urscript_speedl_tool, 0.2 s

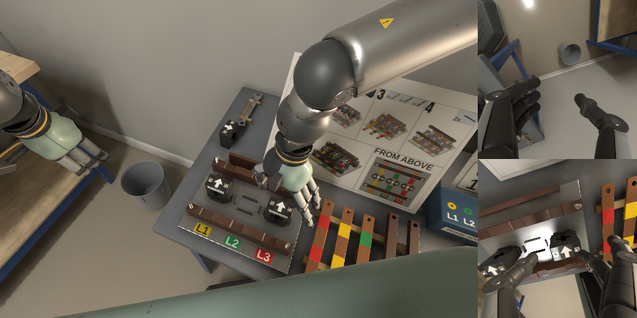R 89 481 230, -2 100 -5, 82 -1 -57, 63, tips 0 -40 144, 23 82 143, 0 40 146, -23 87 141. L -340 416 303, -9 94 32, -74 -28 62, 54, tips 0 37 145, 23 -35 147, 0 -35 147, -23 -35 147. Base. Head -9 56. Camera 591, 0 83 56, 100 0 0

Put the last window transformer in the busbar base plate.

speedl(in_tool([0.032, -0.071, -0.045, 0.00, 0.00, 0.00]), a=5) # right
rq_move(110) # right
set_thumb([0.000, -0.007, 0.004]) # right
set_index([0.000, 0.050, -0.034]) # right
set_middle([0.000, 0.000, 0.000]) # right
set_ring([0.000, 0.026, -0.021]) # right
speedl(in_tool([0.000, 0.002, 0.002, 0.00, 0.00, 0.00]), a=5) # left
rq_move(145) # left
set_thumb([0.000, 0.000, 0.000]) # left
set_index([0.000, 0.000, 0.000]) # left
set_middle([0.000, 0.000, 0.000]) # left
set_ring([0.000, 0.000, 0.000]) # left
set_base([0.000, 0.000, 0.00])
set_head([0.00, 0.00])
